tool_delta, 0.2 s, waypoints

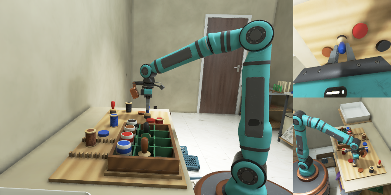R 15 286 1063, 0 100 0, -4 0 -100, 23. Camera 366, 1 21 98, 100 -3 0

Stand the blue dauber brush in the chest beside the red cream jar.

R500500499500500500494
